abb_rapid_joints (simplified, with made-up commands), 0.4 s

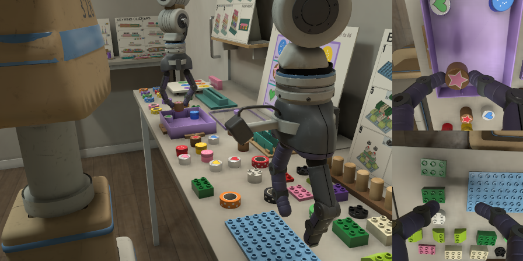R joints 108 51 -123 123 -68 -1 69, 312 -330 118, 0 0 -100, 0 100 0, 43, tips 0 -30 146, 0 29 146. L joints 100 57 -118 115 -69 -4 -36, 322 370 89, 0 0 -100, 100 -2 0, 25, tips 0 20 146, 0 -21 146. Torso joints 590. Base. Camera 111 -656 363, 23 92 -33, 96 -26 -5
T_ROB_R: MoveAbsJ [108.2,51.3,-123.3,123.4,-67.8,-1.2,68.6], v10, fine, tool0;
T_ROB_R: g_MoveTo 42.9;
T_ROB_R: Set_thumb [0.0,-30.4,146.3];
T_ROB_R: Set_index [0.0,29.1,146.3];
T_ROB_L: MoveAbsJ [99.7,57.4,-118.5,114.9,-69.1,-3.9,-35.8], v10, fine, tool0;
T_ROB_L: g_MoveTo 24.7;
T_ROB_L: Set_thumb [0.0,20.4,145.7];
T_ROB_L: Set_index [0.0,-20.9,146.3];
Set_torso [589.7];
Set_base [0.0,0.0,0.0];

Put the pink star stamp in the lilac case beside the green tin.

T_ROB_R: MoveAbsJ [108.2,51.2,-123.3,123.3,-67.8,-1.2,68.6], v10, fine, tool0;
T_ROB_R: g_MoveTo 43.2;
T_ROB_R: Set_thumb [0.0,-29.7,145.5];
T_ROB_R: Set_index [0.0,29.4,146.4];
T_ROB_L: MoveAbsJ [98.1,60.3,-122.7,99.9,-63.9,-0.9,-51.5], v200, fine, tool0;
T_ROB_L: g_MoveTo 10.2;
T_ROB_L: Set_thumb [0.0,10.4,142.3];
T_ROB_L: Set_index [0.0,-4.9,141.1];
